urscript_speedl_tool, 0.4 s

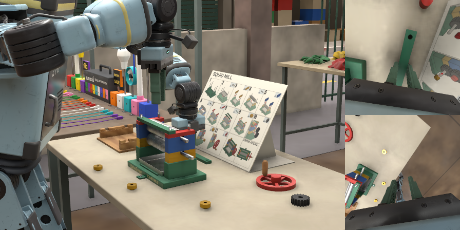R -37 229 1165, -1 100 0, -25 0 -97, 30. L 48 529 1716, 1 100 0, 88 -1 48, 22. Base. Camera 544, 0 23 97, 100 2 0

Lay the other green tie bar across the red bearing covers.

speedl(in_tool([0.000, 0.000, 0.000, 0.00, 0.00, 0.00]), a=5) # right
rq_move(184) # right
speedl(in_tool([-0.002, 0.000, -0.027, 0.00, 0.00, 0.00]), a=5) # left
rq_move(254) # left
set_base([0.000, 0.000, 0.000])
